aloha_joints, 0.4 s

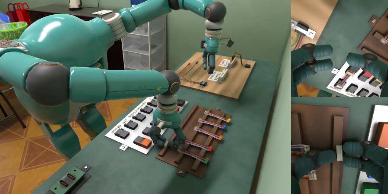R joints 121 41 -95 86 100 -74 -121, 534 -30 7, 0 -1 -100, -98 -18 0, 9, tips 0 -14 129, 12 13 130, -12 13 131. L joints 124 86 -91 99 -74 86 -21, 519 328 128, 0 -1 -100, 53 -85 1, 18, tips 0 18 129, 12 -17 131, -12 -17 131. Torso joints 381. Base. Camera 804 -480 532, -52 67 -54, 81 59 -4
[2.165, 1.510, -1.594, 1.723, -1.285, 1.504, -0.363, 0.14, 0.000, 0.018, 0.129, 0.012, -0.017, 0.131, -0.012, -0.017, 0.131, 2.113, 0.710, -1.654, 1.510, 1.746, -1.289, -2.109, 0.07, 0.000, -0.014, 0.129, 0.012, 0.013, 0.130, -0.012, 0.013, 0.131, 0.381, 0.000, 0.000, 0.000]

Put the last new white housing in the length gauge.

[2.165, 1.509, -1.594, 1.722, -1.285, 1.504, -0.364, 0.14, 0.000, 0.018, 0.129, 0.012, -0.017, 0.131, -0.012, -0.017, 0.131, 2.112, 0.709, -1.655, 1.509, 1.745, -1.289, -2.108, 0.03, 0.000, -0.011, 0.129, 0.012, 0.010, 0.131, -0.012, 0.009, 0.130, 0.381, 0.000, 0.000, 0.000]
